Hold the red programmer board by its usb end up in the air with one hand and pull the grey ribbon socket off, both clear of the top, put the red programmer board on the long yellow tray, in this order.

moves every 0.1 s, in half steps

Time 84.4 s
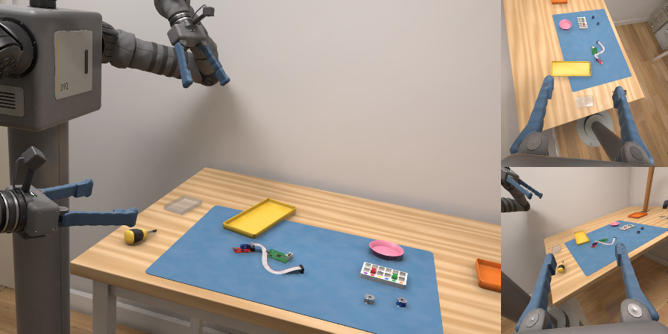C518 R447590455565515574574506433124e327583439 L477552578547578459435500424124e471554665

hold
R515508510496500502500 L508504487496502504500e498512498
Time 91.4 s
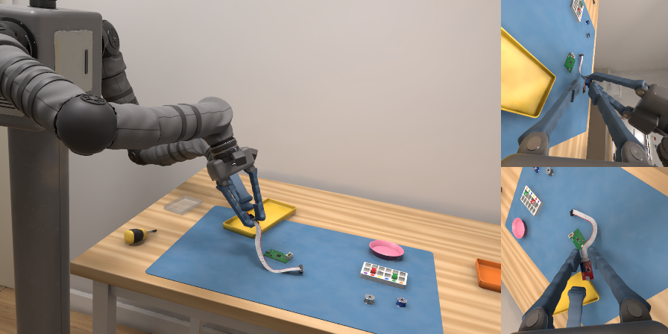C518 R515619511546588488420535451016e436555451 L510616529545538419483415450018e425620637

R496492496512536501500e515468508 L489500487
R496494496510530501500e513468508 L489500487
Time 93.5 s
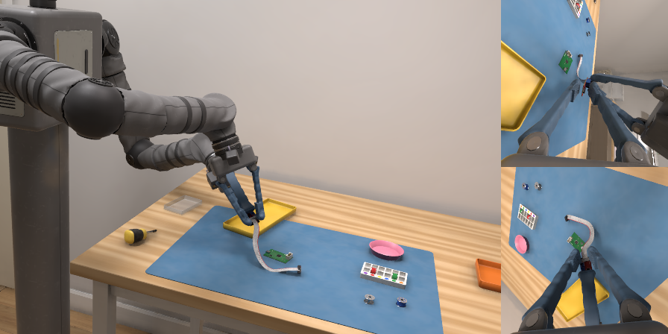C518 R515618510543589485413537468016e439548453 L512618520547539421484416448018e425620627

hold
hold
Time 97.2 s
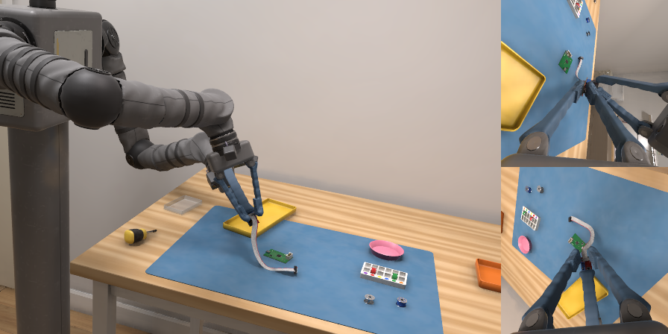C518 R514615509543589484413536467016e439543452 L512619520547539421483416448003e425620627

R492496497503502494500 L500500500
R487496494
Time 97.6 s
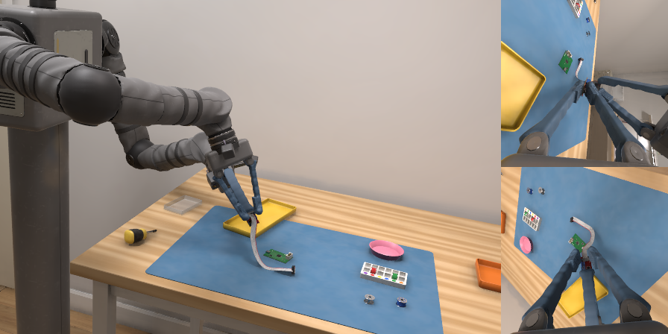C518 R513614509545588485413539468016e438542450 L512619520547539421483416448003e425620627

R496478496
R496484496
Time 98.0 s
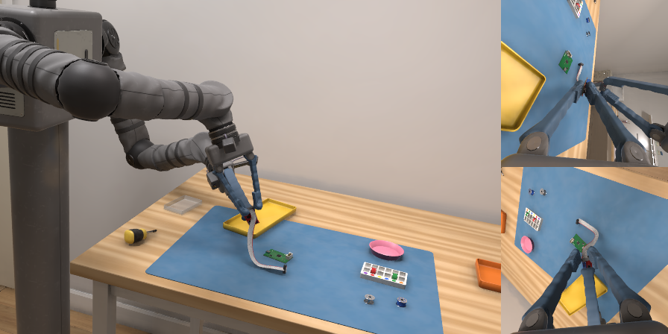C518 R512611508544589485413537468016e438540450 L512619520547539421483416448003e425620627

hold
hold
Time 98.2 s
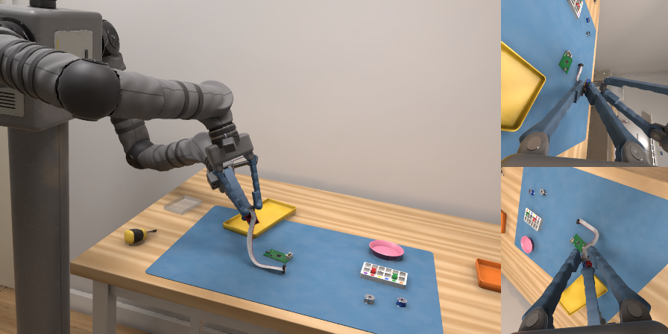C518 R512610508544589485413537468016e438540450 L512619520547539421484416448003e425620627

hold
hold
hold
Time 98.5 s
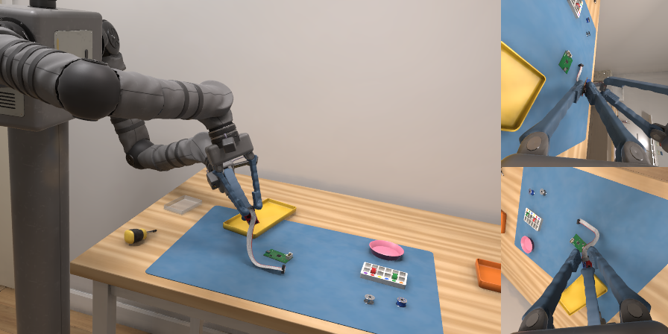C518 R512611508544589485413537468016e438540450 L512619520547539421484416448003e425620627

hold
hold
R502500502496490500500 L501498508502500504500
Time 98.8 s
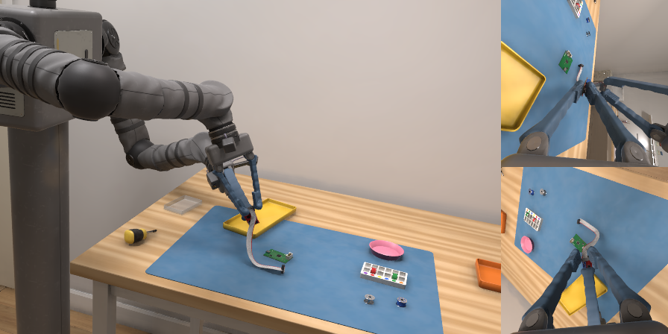C518 R512611508544589485413537468016e438540450 L512619520547539421484416448003e425620627

R504502502492480501500 L504498519503500506500
R506504505490470501500 L507496529505500511500
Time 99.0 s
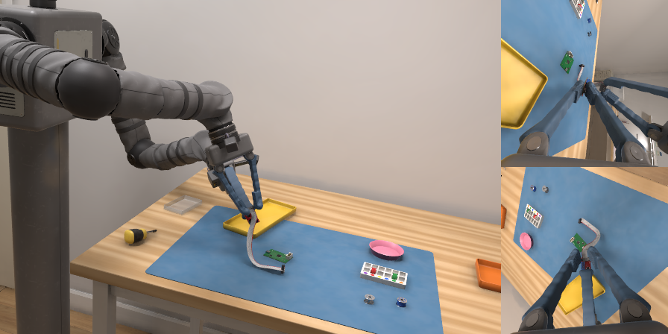C518 R513611509544588486415536461016e438539450 L512618522547541422486416447003e426620628

R505506507488464499500 L506498535507500513500
R505506507486460498500 L506496539508500515500
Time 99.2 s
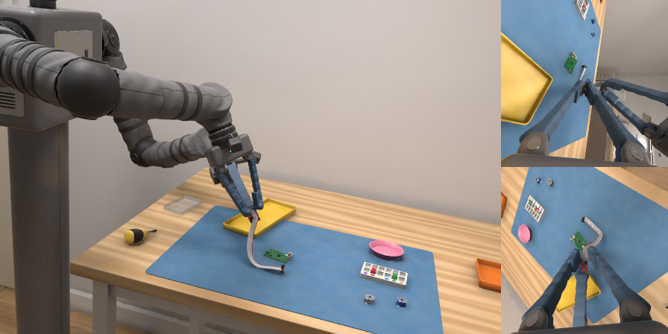C518 R513611509546588487421535450016e438539449 L513618525545544422489417446003e428619630

R505506507486458498500 L507496541510500517500
R507506507486458498500 L509496545510500519500
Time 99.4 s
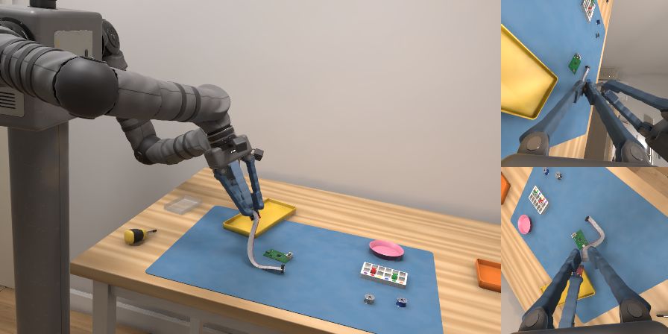C518 R514612510548587490428532439016e437539449 L513618529543549424493418444003e430618633

R505506507488458499500 L509496545510500519500
R505508507488458499500 L509498547510500519500
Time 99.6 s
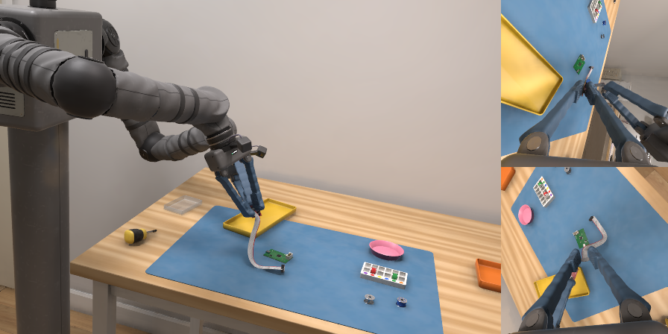C518 R514612510549587492436530429016e436539448 L514617533540553425498419441003e433616636

R505508509486458498500 L509498547510500519500
R505508509486458498500 L509498547510502519500e541468543
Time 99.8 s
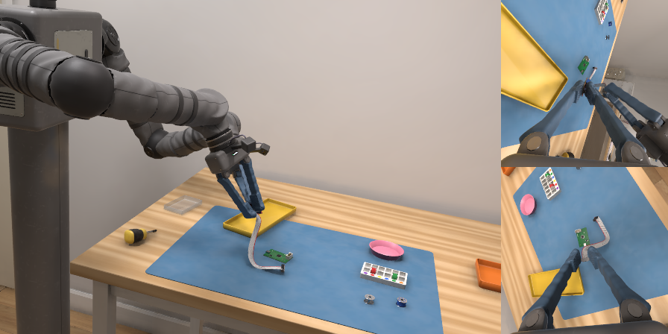C518 R515613511551586495446527420016e436539447 L515617537537558427503421439003e436614638

R505508509486458498500 L508500549510500519500e544460551
R505510507486458500500 L506502549510500519500e541460549
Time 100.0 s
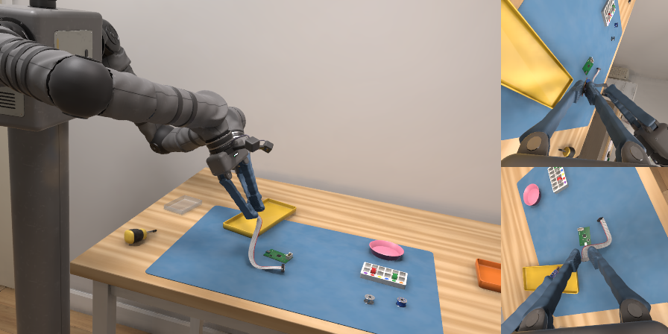C518 R515614512551586498457524413016e435538447 L515617541533562429507423437003e440610643

R507512507486458500500 L507504547510500519500
R507514507486458498500 L509506547508502519500
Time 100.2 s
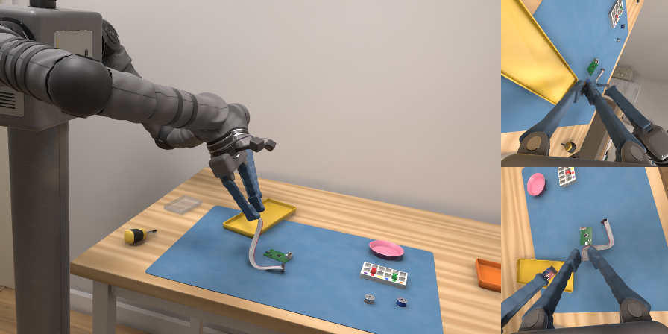C518 R516615513551586501469520407016e435538447 L516618545530565431512425435003e443607646

R505516507488458499500e496494496 L509512547508502519500
R503518506488458499500 L509522547510500517500
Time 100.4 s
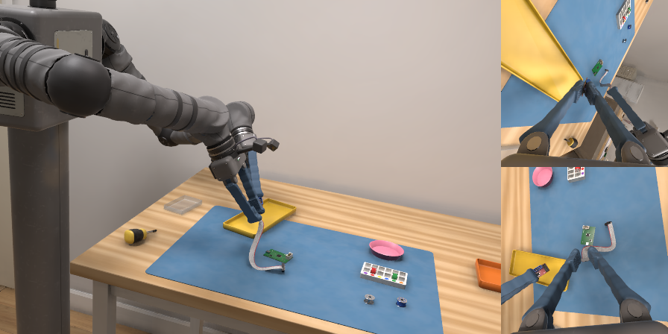C518 R516616513552586504481516403016e435538446 L517619549526569432515427433003e445605649

R505518509488456499500 L507530543508500517500
R505524509486456500500 L506538533509500513500
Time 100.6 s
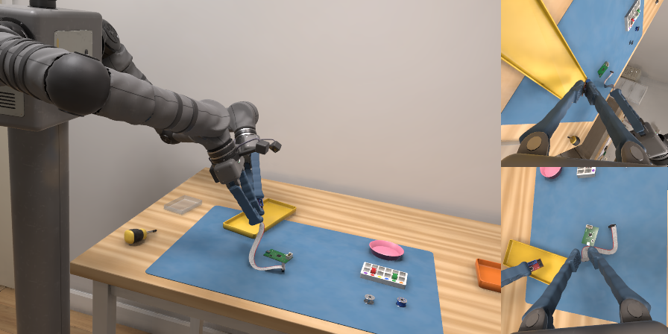C518 R517618514551586507494512401016e435537446 L517622553522572434519430431003e446603651

R505526509486458498500 L503542523505500509500
R505534509486458498500 L501542512504500504500
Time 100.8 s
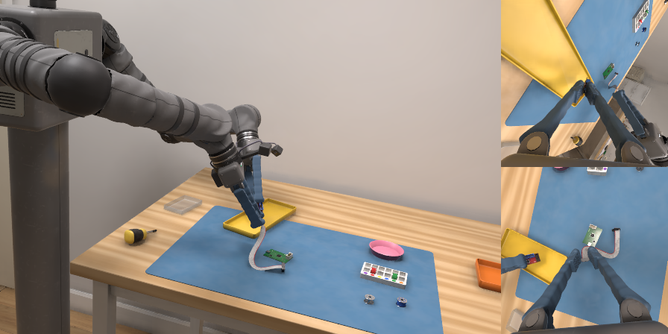C518 R517621515550586510507508401016e435537446 L518625555520573435521432430003e446603651

R503544506486460498500 L499540506
R503560506488464499500 L502534504
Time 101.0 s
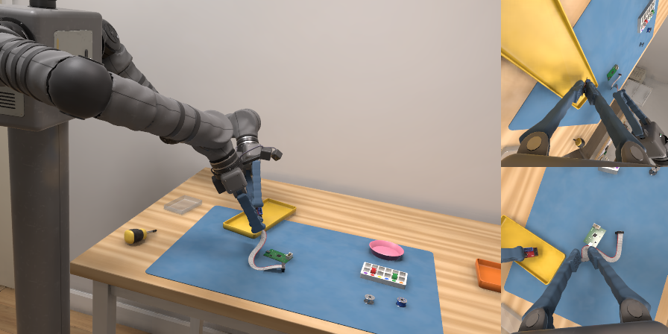C518 R518625515549586512519503402016e435539447 L518629555520573435521432430003e445604652

R502570504492472499500 L502528502
R502566502496484500500 L500520500
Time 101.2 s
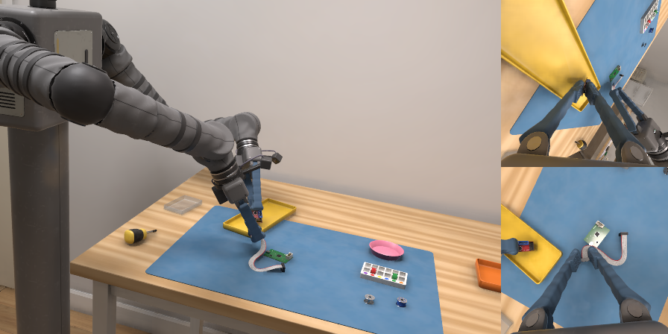C518 R518631516548587514527501404016e436541448 L518631556520573435521432430003e445604652

R500552502498492500514 L500516500500500502520
R500532500e505512509 L500510500
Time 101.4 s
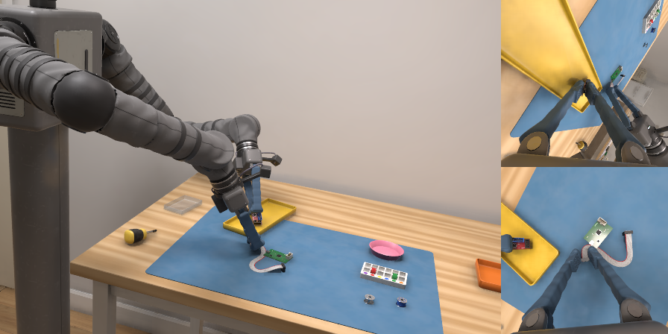C518 R518635516548587515529501404017e436544448 L518632556520574435521432430003e444605651

L500506500
hold
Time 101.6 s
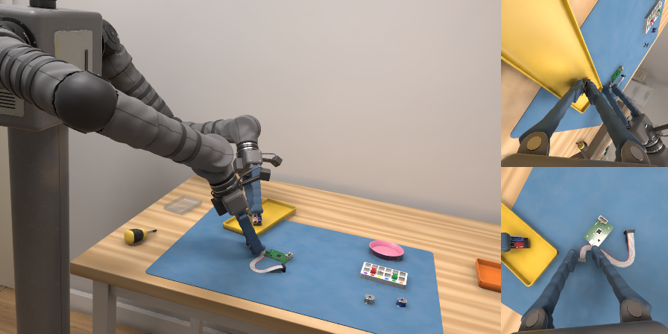C518 R518636516548587515529500404030e437545449 L518633556519573435521432430019e444605651

hold
hold
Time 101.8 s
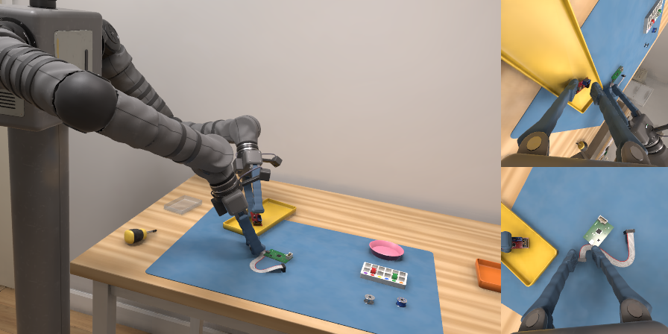C518 R518636516548587515529500404030e437545449 L518633556519574435521432430026e444605651

hold
hold
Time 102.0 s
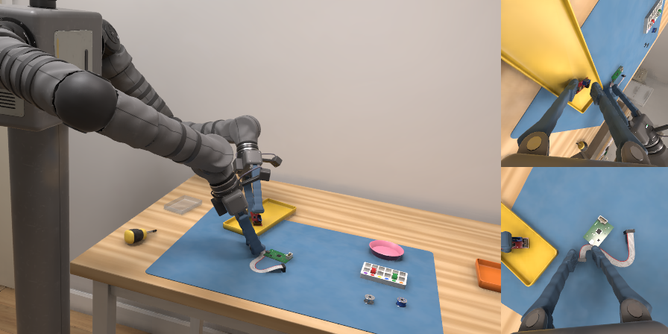C518 R518636516548587515529500404030e437545449 L518633556519574435521432430026e444605651

R498492500 L500502498514500504500
R496482498 L500506496525500507500
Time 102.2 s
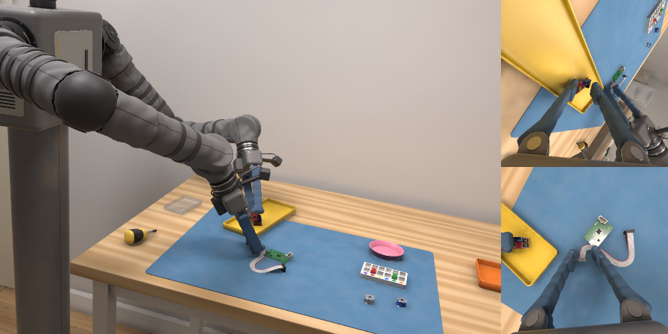C518 R518636516548587515529500404030e437544449 L518633555518576438522435427026e445604651

R493472493 L500506498535500510500e568442488
R489464489 L500508500537500510500e574430490
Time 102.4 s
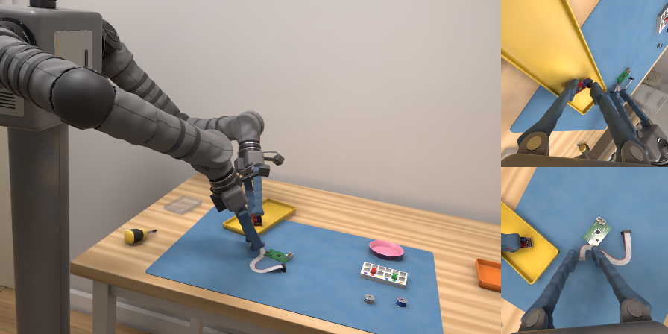C518 R517633515548587515529500404030e436543448 L518634555516583446524444421026e450600649

R486458482 L501506506533500510500e565432491
R485452472 L499506508527500507500e549446492
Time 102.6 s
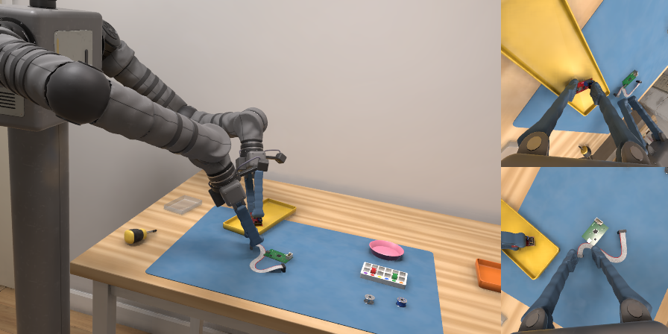C518 R516629513548586515529500404030e435541446 L518634555514588455525453416026e456594649

R482448462 L499502512517500506500e530462499
R483446456 L496498514e517474510
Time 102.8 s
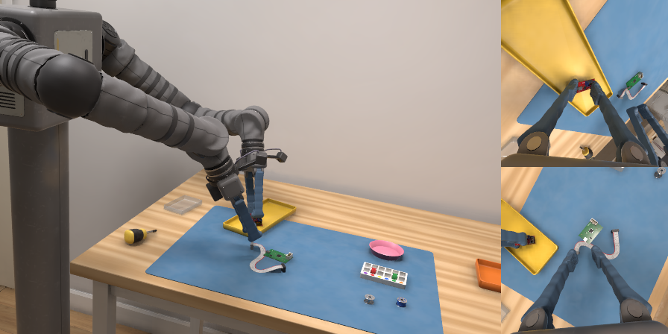C518 R514625510548586515529500404030e432538443 L518635556512590459526457413026e459590648

R484448448 L498486514e514474520
R484450446 L499470512500500500500e514472522
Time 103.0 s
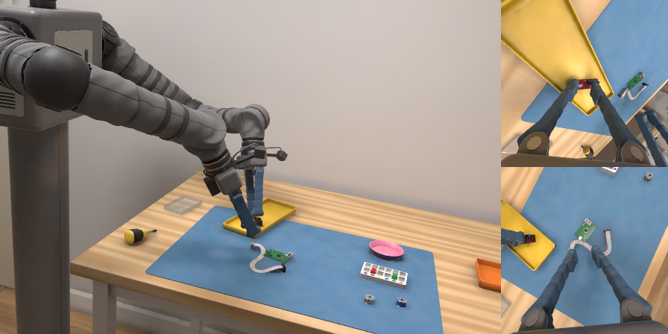C518 R513620505548586515529500404030e429535440 L517633557512591460526458413026e461588650

R484456444 L504450515
R484460444 L512432519
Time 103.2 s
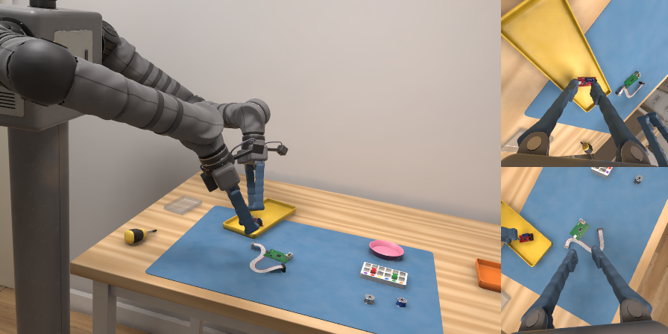C518 R511616500548586515529500404030e425532436 L518629559512591460526458413026e462586652

R488464448 L524418523
R489472456 L533410526
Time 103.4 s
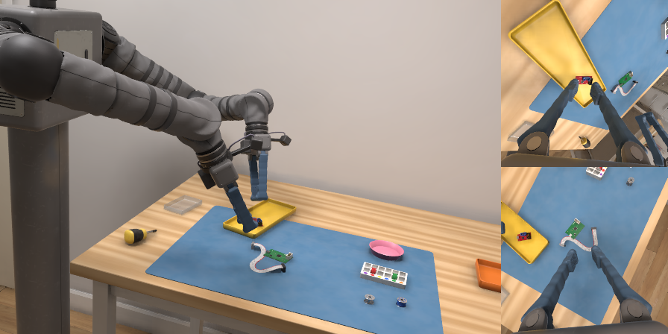C518 R510613496548586515529500404030e421531434 L520621561513591460526458413026e464582653

R493482471 L537414524
L538426522
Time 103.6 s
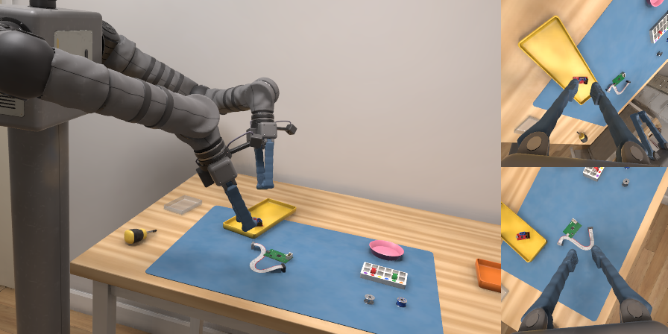C518 R510612493548586515529500404030e418530432 L523614563512591460526458413026e466577654

L524454515
L513476508
